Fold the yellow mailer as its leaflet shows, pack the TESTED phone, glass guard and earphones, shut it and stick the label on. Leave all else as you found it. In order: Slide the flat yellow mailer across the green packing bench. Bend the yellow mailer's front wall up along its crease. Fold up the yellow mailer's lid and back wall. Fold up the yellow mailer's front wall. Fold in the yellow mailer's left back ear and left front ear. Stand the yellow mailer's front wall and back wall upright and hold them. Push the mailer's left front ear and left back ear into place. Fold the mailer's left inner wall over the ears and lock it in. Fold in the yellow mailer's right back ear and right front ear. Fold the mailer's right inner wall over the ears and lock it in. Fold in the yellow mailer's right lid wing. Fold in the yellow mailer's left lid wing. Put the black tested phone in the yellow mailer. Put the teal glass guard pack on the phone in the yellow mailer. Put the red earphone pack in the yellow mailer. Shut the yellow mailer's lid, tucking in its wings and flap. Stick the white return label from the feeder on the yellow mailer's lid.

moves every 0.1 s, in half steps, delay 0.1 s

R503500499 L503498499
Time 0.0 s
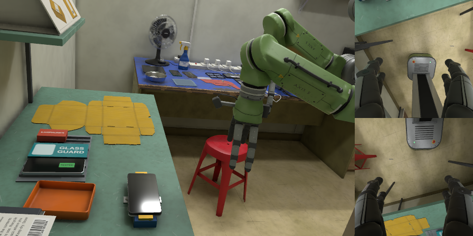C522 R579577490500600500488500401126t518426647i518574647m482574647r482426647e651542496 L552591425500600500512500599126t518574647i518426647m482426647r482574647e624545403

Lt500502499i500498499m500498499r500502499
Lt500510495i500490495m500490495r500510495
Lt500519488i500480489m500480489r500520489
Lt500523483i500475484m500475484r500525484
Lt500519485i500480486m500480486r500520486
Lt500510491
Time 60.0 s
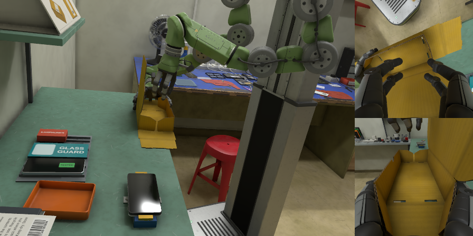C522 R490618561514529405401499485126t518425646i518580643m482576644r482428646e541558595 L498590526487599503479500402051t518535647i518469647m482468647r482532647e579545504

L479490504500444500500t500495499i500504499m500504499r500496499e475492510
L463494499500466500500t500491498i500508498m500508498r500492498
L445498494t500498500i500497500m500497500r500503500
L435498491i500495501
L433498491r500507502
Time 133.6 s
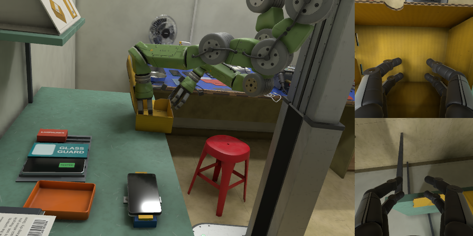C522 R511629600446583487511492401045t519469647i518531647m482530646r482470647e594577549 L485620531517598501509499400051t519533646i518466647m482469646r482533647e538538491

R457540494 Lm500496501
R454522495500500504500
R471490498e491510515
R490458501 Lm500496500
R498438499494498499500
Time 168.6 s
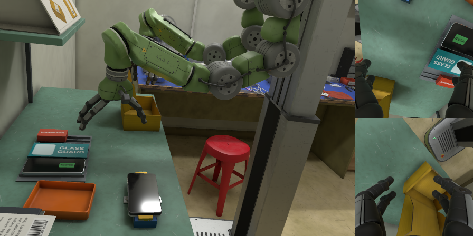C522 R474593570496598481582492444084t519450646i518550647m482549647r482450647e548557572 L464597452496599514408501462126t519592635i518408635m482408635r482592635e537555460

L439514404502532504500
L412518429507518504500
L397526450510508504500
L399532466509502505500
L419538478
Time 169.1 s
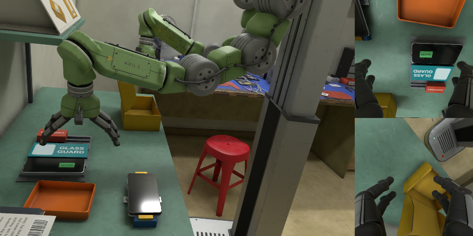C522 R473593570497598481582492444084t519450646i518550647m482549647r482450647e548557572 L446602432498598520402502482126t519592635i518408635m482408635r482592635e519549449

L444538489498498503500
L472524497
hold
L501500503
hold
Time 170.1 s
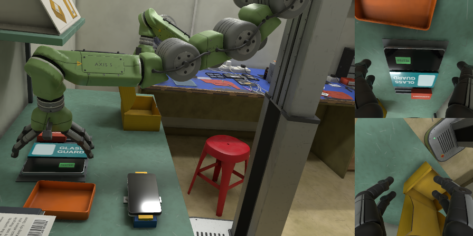C522 R474593570497598481582492444084t519450646i518550647m482549647r482450647e548557572 L432610429496598521402500481126t519592635i518408635m482408635r482592635e507541444

hold
hold
hold
L502512504491500499500
L502526508485500498500
L501530510480502497500
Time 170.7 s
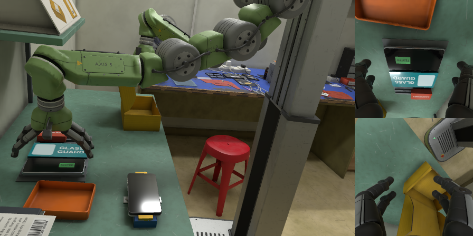C522 R474593570497598481582492444084t519450646i518550647m482549647r482450647e548557572 L433612430497598517402500481126t519592635i518408635m482408635r482592635e507542446

L500526507479502496500
L503526507480500497500
L502522504482498498500
L502522504489500498500
L502518501496500500500
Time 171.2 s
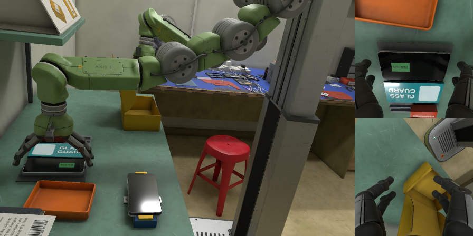C522 R474593570497598481582492444084t519450646i518550647m482549647r482450647e548557572 L432619431499600502402500481126t519592635i518408635m482408635r482592635e506544451

L503510499497500501500
hold
hold
hold
Lt500492506i500506505m500507505r500494505
Lt500486509i500511508m500512508r500488508
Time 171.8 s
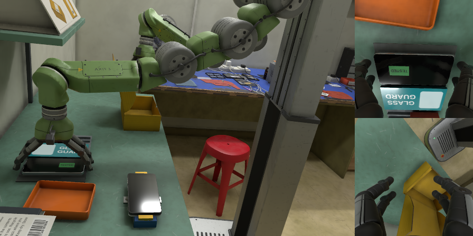C522 R474593570497598481582492444084t519450646i518550647m482549647r482450647e548557572 L432622430500600499402500481126t519592635i518408635m482408635r482592635e506544452

Lt500486510i500513509m500513509r500487509
Lt500488507i500514508m500512508r500486508
Lt500499500i500505503m500504502r500497502
Lt500494501i500513505m500512505r500490504
Lt500488503i500522507m500521507r500482506
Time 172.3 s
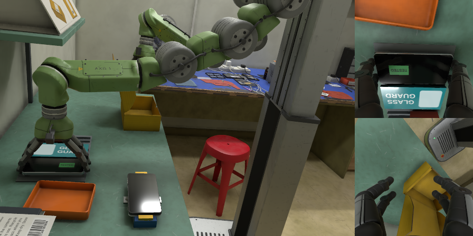C522 R474593570497598481582492444084t519450646i518550647m482549647r482450647e548557572 L432621431500600499402499481126t519584642i518415641m482415641r482584641e506544452

Lt500485505i500523508m500522508r500478508
Lr500478508
Lm500521507
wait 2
L502490501
L502482501502500501500
L503470499512500503500
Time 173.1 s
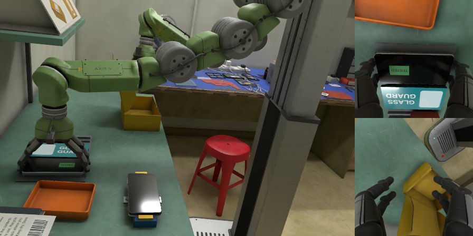C522 R474593570497598481582492444084t519450646i518550647m482549647r482450647e548557572 L432621431500600500402500481126t519583641i518417641m482417641r482583641e506544451

L506462499524500503500
L508456498527500505500
L511458497526500504500
L510472499515500502500
hold
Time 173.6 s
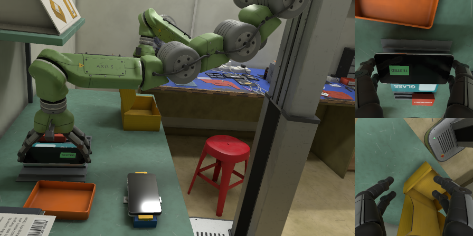C522 R474593570497598481582492444084t519450646i518550647m482549647r482450647e548557572 L433612431497598518402500481126t519583641i518417641m482417641r482583641e508543447

hold
R501500503
L508492503
L537466509501500503500t500485506m500520507
L569442517500500504500e569556521
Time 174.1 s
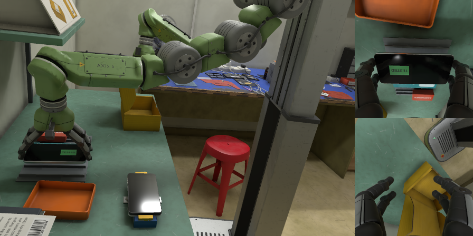C522 R473594570497598481582492444084t519450646i518550647m482549647r482450647e548557572 L434610431496598520402500481126t519583641i518417641m482417641r482584641e511545447

L595442526494500501500
L604458534491496495500
L596474545489484491500
L579482558489468491500
L550490564494454491500
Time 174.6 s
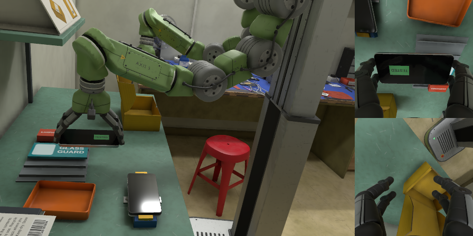C522 R474593570497598481582492444084t519450646i518550647m482549647r482450647e548557572 L456599438495599513403499476126t519583641i518417641m482417641r482583641e529555455

L527496563497446493500
L515498563499444494500
L512498561499444494500t500484506i500520507m500519507r500479507
L512498561499444494500
L512498564499442494500
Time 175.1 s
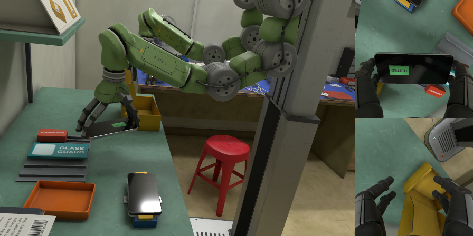C522 R473593570497598481582492444084t519450646i518550647m482549647r482450647e548557572 L464598456496600506428502430126t519583641i518417641m482417641r482583641e541556465

L513498567498442496500
L513498567499444497500
L518498565499444497500
L530498561498444496500
L560498551498448496500
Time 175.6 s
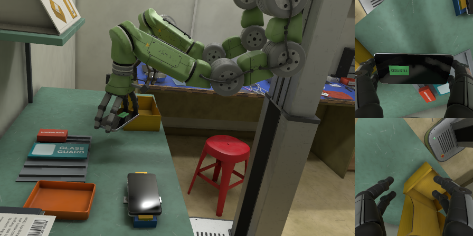C522 R474593570497598481582492444084t519450646i518550647m482549647r482450647e548557572 L468598473497600502474501403126t519582641i518417641m482417641r482583641e546553471

L590498541499454497500
L608498531499460497500
L610498528500466496500e591498493
L592500545500472496500
L567502570499476497500
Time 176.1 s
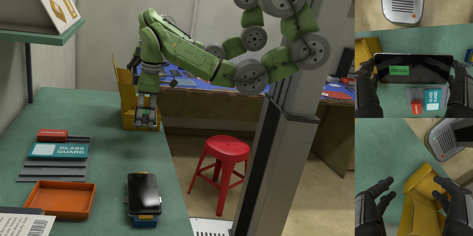C522 R474593570497598481582492444084t519450646i518550647m482549647r482450647e548557572 L492598483499600500512500401126t519582641i518417641m482417641r482583641e568552470

L528502592501486498500
L495504607
L477502613
L475502614
L474502611t500483506i500521508r500481507
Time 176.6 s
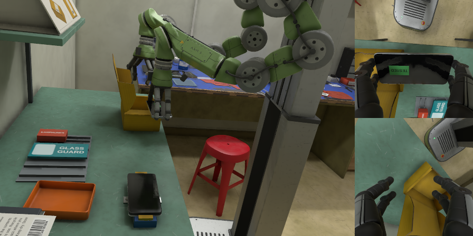C522 R473593570497598481582492444084t519450646i518550647m482549647r482450647e548557572 L495599506500600499521499402126t519582641i518417641m482417641r482583641e564550473

L472504607
L458510594
L444518576
L441520550
L452516529
